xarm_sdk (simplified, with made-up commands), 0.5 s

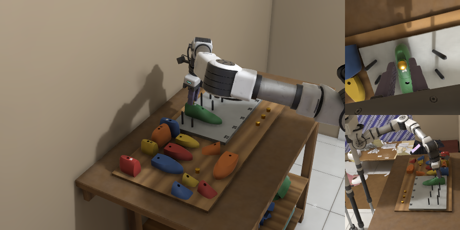R 815 -206 97, 17 -1 -98, -6 -100 0, 24. Base. Camera 199 1065 928, 41 -74 -54, -89 -46 -4
arm.set_servo_cartesian([814.8, -205.7, 96.6, -179.9, -10.1, -3.6])
arm.set_gripper_position(185)
base.move(0.0, 0.0, 0.0)

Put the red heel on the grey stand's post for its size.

arm.set_servo_cartesian([817.3, -186.6, 116.9, -180.1, -10.4, -3.6])
arm.set_gripper_position(363)
base.move(-0.2, 0.0, 0.0)
